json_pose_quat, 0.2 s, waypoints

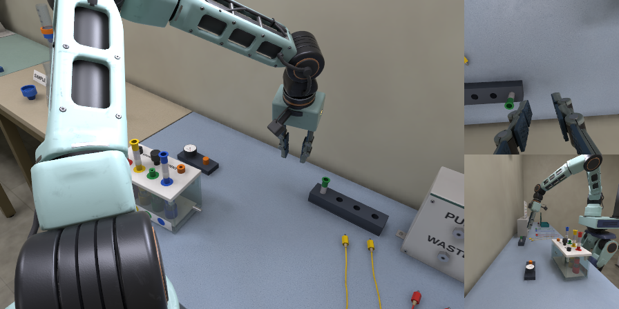R 581 72 945, 29 7 -96, -23 97 0, 34. Base. Camera -39 -191 1443, 64 46 -62, 60 -80 2
{"arm": {"position": [0.581, 0.072, 0.945], "rotation": [0.147, -0.112, 0.983, 0.017], "gripper": 0.034}, "base": [0.000, 0.000, 0.000]}

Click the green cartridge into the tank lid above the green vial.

{"arm": {"position": [0.612, 0.034, 0.927], "rotation": [0.152, -0.056, 0.987, 0.010]}}
